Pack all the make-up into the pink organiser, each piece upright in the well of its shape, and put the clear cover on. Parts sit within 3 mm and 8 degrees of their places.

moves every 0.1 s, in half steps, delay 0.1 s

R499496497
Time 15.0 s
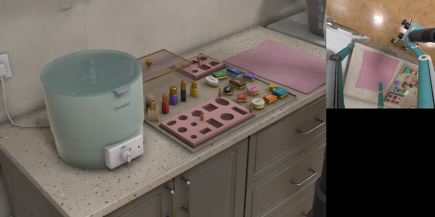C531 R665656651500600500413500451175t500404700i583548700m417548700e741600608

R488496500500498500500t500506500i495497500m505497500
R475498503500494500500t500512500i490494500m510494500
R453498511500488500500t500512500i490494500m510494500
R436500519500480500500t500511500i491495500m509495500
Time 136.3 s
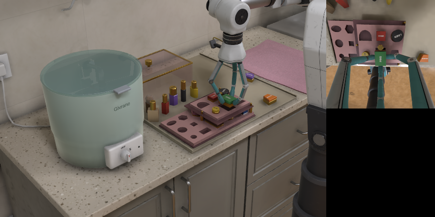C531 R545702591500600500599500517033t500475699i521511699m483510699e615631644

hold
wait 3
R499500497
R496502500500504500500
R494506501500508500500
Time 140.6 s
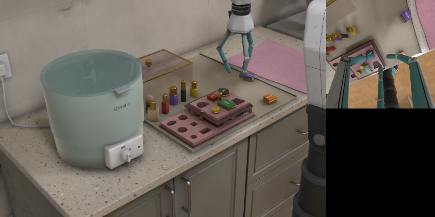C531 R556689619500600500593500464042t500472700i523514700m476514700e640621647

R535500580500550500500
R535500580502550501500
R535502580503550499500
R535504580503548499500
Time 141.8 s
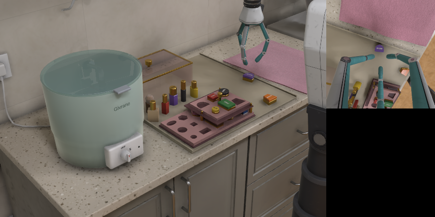C531 R571699657500600500542500409042t500472700i524514700m476514700e659619643

R513570525502514501500
R506560513502508501500
R502542504
hold
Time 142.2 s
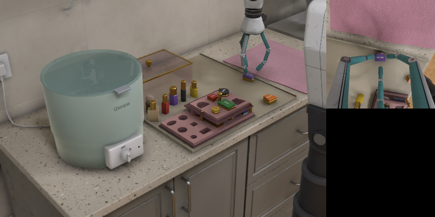C531 R573710661500600500536500407042t500472700i524514700m476514700e659622642

hold
hold
hold
R502504497
R502510497500502500500
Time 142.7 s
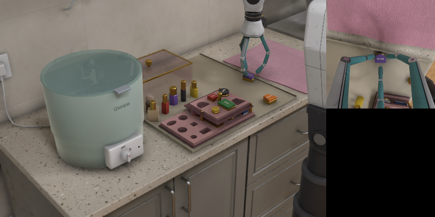C531 R573711661500600500536500407042t500472700i524514700m476514700e659623642

R502520497
R502524497
R500524496
R500520496
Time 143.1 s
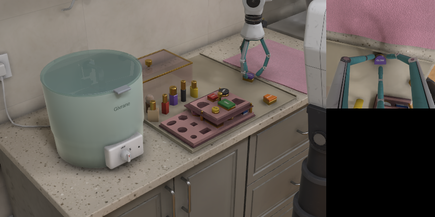C531 R573715661500600500535500406042t500472700i524514700m476514700e658624642

hold
R499504497
hold
Rt500503500i498498500m503498500
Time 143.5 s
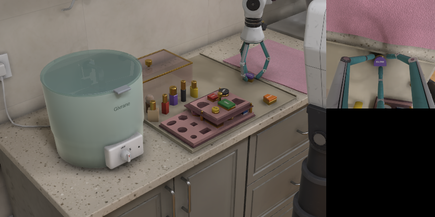C531 R573717661500600500536500407042t500472700i524514700m476514700e658624642

Rt500508500i496497500m505497500
Rt500505500i496497500
Rt500505500i495498500m505497500
Rt500501500i495498500m505497500
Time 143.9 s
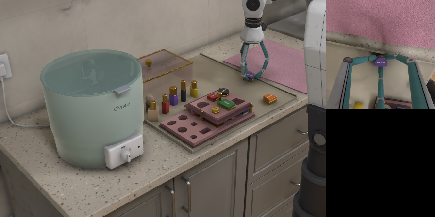C531 R573717661500600500536500407031t500478700i519511700m481511700e658624642

Ri498499499m502499499
Rt500507498i491495497m509495497
Rt500513496i484491494m516491494
Rt500516495i481489493m520489493
Rm520488492
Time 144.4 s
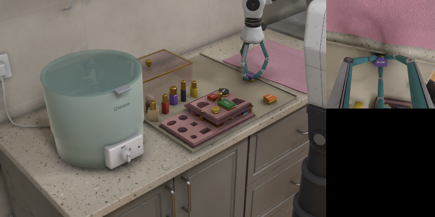C531 R573717661500600500536500407028t500480699i518510699m482511700e658624642

Ri481489493
hold
hold
R499482497
R499466494
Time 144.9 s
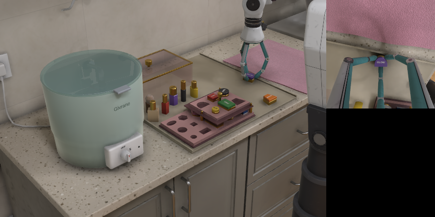C531 R573717661500600500536500407028t500481699i518510699m482511699e658624642

R495446490500496500500
R490436482500492500500e502476504
R481432474500486500500
R473434464500482500500
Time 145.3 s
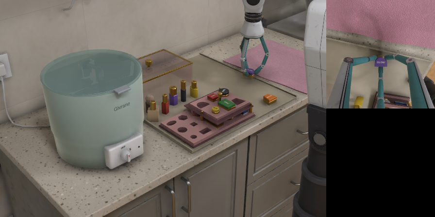C531 R572709659500600500538500407028t500481699i518510699m482511699e658621643

R467444454501474498500
R462452448501468498500
R458462443500462500500
R454468438500460500500
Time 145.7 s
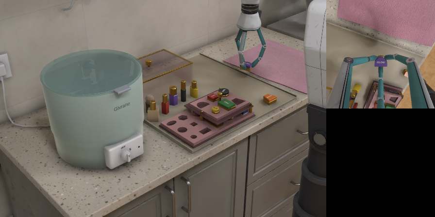C531 R567701653500600500551500414028t500481699i518510699m482511699e654620644

R452474437500458500500i480490493
R451480434500456500500
R450484436498454499500
R451488434498454499500
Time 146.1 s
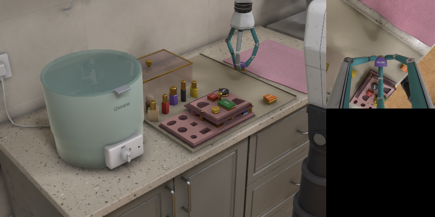C531 R559697643500600500570500428028t500481699i518510699m482510699e646621646

R451490434500454500500
R451492434500454500500
R451494434500454500500
R451496434500454500500
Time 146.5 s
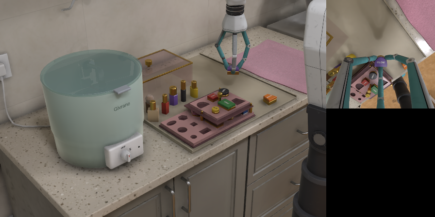C531 R551696633500600500586500448028t500481699i518510699m482510699e637623647

R451498434500454500500
R451498434499456502500
R451496434499456502500e442502499
R451496434500456500500
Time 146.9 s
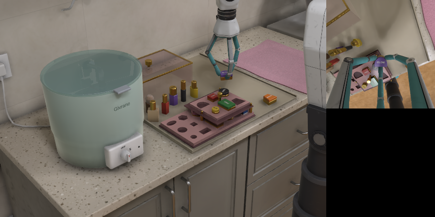C531 R543696623500600500596500472028t500481699i518510699m482510699e627625647

R451496434500456500500
R451498434500456500500
R451498434500460500500
R451498434502464501500
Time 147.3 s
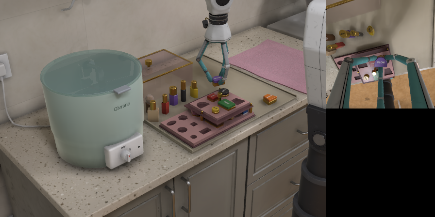C531 R535696613500600500600500496028t500481699i518510699m482510699e615625646

R451500434502470501500
R451504434499476502500
R455512439499482502500
R462520448
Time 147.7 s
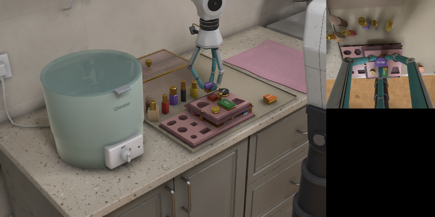C531 R527696603500600500599500513028t500481699i518510699m482510699e604627643

R474528463500494500500
R485530479
hold
R500510496
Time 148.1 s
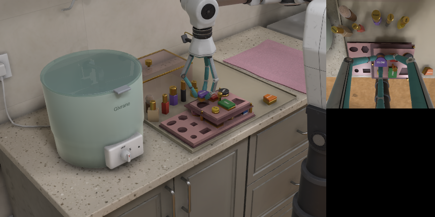C531 R523701598500600500599500516028t500481699i518510699m482510699e600630641

hold
hold
R499498497
hold
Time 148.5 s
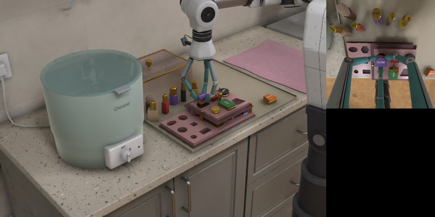C531 R523702598500600500599500516028t500481699i518510699m482510699e600630641

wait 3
Rt500513496m520489492
hold
hold
R499500497
R501504498
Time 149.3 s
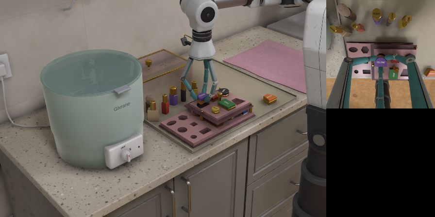C531 R523702598500600500599500516028t500481699i518510699m482510699e600630641

R500510500
R500512500502498501500
R501512498
R499512497
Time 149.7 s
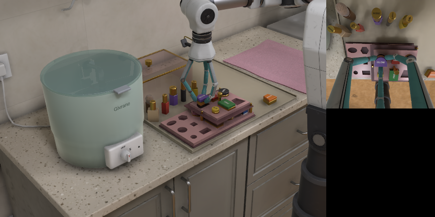C531 R522704598500600500599500517028t500481699i518510699m482510699e600631641

R500512496500500500500
R499512497
R499510497
R501510498
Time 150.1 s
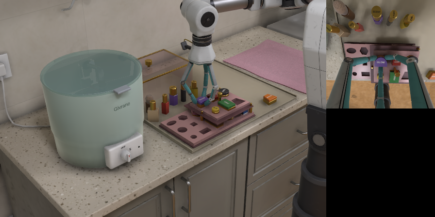C531 R522706598500600500599500517028t500481699i518510699m482510699e600632641

R500508496
hold
hold
R499504497t500510497i485493495m515492495
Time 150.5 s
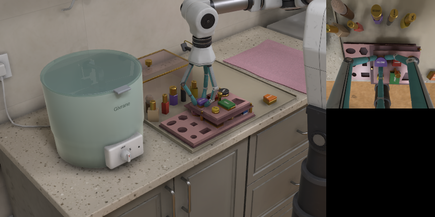C531 R522707598500600500599500517028t500481699i518510699m482510699e600632641

Rt500503499i495497499m505497499
Rt500499500i501500500m499500500
R501502498t500499500i501501500m499500500
Rt500499500i502501500m498501500
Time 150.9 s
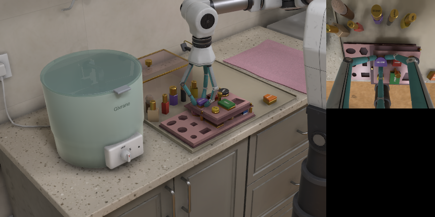C531 R522707598500600500599500517031t500479699i519511699m481511699e600632641

R501500498t500498500i502502500m498501500
R502492497t500497500i503502501m497502501
R502484497t500497500i503502501m496502501
R504464498i503502501
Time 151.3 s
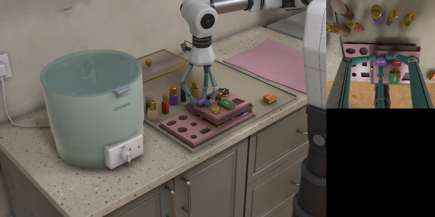C531 R523706598500600500599500517037t500475699i522512700m478513700e600632641

R509444501t500498500
R531428507
R558422517
R589430527
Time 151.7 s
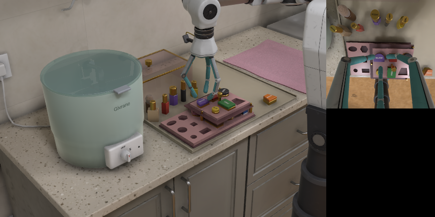C531 R526696599499600500599501517041t500474699i523513700m477513700e604628643

R613444535
R627462539
R633476540499502497500
R635490541
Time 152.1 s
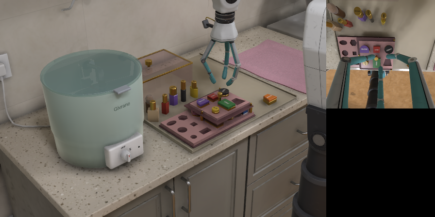C531 R545689606499600500599501517041t500473699i523513700m477513700e624623647

R635500541
R633514540
R629528538
R620550534
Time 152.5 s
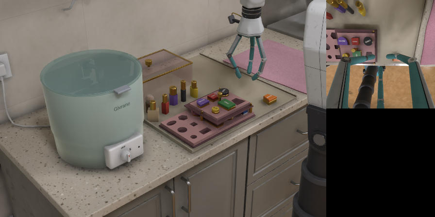C531 R567691613500600500599500516041t500473699i523513700m477513700e649620645

R606568530
R580582524
R554586515500502500500
R530576509e530498486
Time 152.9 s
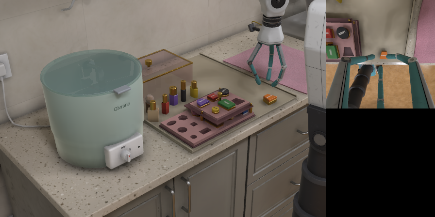C531 R581703617500600500599500516041t500473699i523513700m477513700e666619640

R515558502e512504491
R506534499e505500496
hold
hold
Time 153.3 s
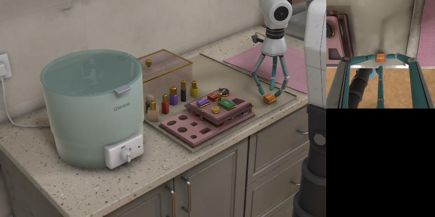C531 R583711618500600500599500515041t500473699i523513700m477513700e667619640

hold
R499498497
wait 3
R499504497
R501512498
R501520498501498498500
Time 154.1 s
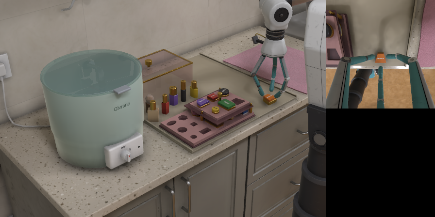C531 R583712618500600500599500515041t500473699i523513700m477513700e667619640

R501524498
R499524497
R499520497
hold
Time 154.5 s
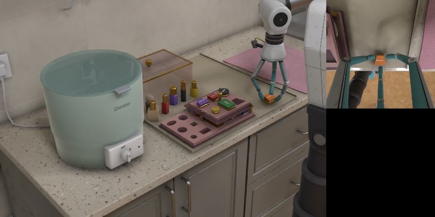C531 R583716618501600500599499516041t500473699i523513700m477513700e666621640

hold
R499500497
Rt500502501i497498500m503498500
Rt500508501i495497500m505497500
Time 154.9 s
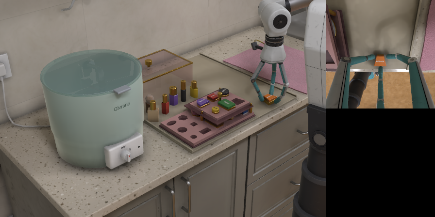C531 R583717618501600500599500516037t500475700i522512700m478512700e665621640

Rt500505500i495497500
Rt500506500i495497500m505497500
Rt500503499i498499499m502499499
Rt500509498i491495497m509495497
Rt500514495i484491494m516491494
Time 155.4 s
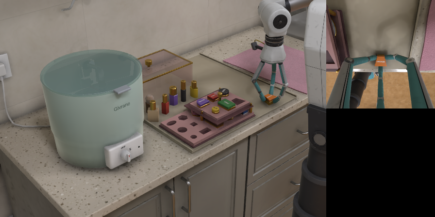C531 R583717618501600500599499516029t500480700i518511700m482511700e665621640

Rt500516494i480488492m520488492
Rt500515495i480487492
hold
hold
R499484497
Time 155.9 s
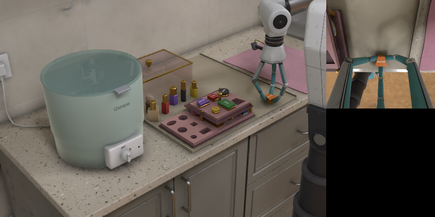C531 R583717618501600500599500516026t500482699i518511699m483510699e665621640

R498468496
R494442494
R486424489
R465410476
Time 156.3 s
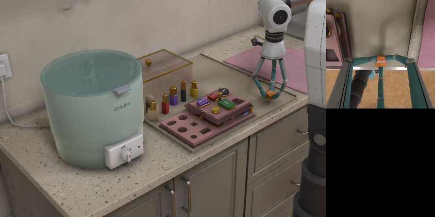C531 R582710618500600500599500516026t500482699i518511699m483510699e666619640

R441412463500500500500
R414430449
R399454439
R390476434e362528525
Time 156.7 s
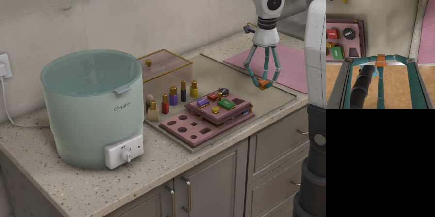C531 R571698611500600500599500516026t500482699i518511699m483510699e652621644

R395490435
R410502444
R430510454
R455520470
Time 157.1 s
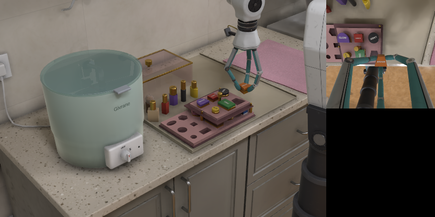C531 R555698602501600500599499516026t500482699i518511699m483510699e631626646

R477524484
R493520493
R499510497501500503500
hold
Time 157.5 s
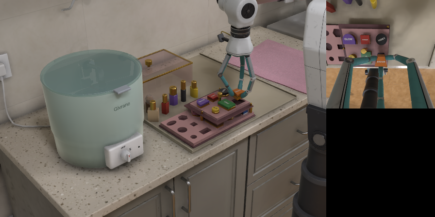C531 R552701601500600500599500516026t500482699i518511699m483510699e628628646

hold
Rt500513496i481486492m519489493
hold
hold
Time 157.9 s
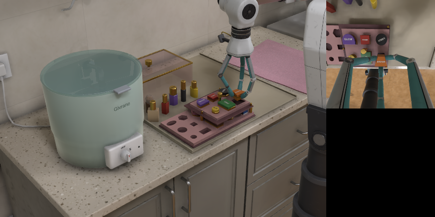C531 R552702601500600500599500516026t500482699i518510699m483511699e629628646

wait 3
R500500496
R500504496501504498500
R499508494
R498512496
